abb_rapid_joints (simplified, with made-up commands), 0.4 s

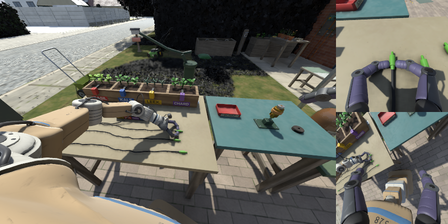R joints 146 36 -88 112 -84 35 -84, 359 -178 1218, 37 24 -90, -13 -94 -31, 126, tips 0 -74 146, 0 74 147. L joints 59 43 -84 69 -27 24 138, 511 188 803, 32 -75 -57, -92 -39 0, 9, tips 0 14 129, 0 -12 130. Torso joints 484. Base. Head 29 42. Camera 95 40 1360, 65 35 -67, 48 -88 0
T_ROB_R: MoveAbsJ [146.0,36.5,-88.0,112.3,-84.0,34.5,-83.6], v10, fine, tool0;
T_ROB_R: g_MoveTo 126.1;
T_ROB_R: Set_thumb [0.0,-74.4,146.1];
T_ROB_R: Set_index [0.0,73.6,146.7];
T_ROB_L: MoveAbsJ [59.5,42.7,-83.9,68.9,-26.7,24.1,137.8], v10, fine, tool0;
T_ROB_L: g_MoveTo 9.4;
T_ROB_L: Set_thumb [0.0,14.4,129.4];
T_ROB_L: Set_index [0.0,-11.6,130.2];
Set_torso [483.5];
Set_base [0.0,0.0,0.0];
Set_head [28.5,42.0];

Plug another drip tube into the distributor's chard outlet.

T_ROB_L: MoveAbsJ [59.8,43.4,-83.6,70.2,-27.2,23.5,138.3], v20, fine, tool0;
T_ROB_L: g_MoveTo 0.0;
T_ROB_L: Set_thumb [0.0,0.3,121.2];
T_ROB_L: Set_index [0.0,10.2,115.6];
Set_base [0.1,-0.1,0.0];
